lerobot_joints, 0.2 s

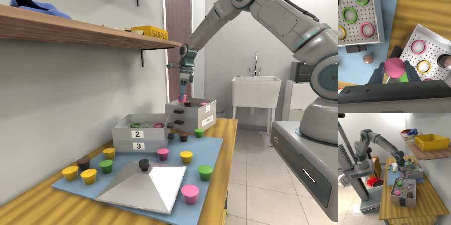R joints 47 42 3 82 7 50 -53, 517 -412 201, 16 2 -99, 7 -100 -1, 47. Torso joints 537. Camera 402 543 382, 18 -95 -27, -98 -18 -4
{"j1.pos": 46.7, "j2.pos": 41.7, "j3.pos": 3.1, "j4.pos": 82.5, "j5.pos": 7.2, "j6.pos": 50.2, "j7.pos": -53.1, "grip.pos": 43, "t1.pos": 537.5}

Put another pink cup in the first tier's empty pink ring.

{"j1.pos": 48.7, "j2.pos": 48.9, "j3.pos": 3.6, "j4.pos": 67.9, "j5.pos": 6.3, "j6.pos": 57.7, "j7.pos": -56.7, "grip.pos": 41, "t1.pos": 537.4}
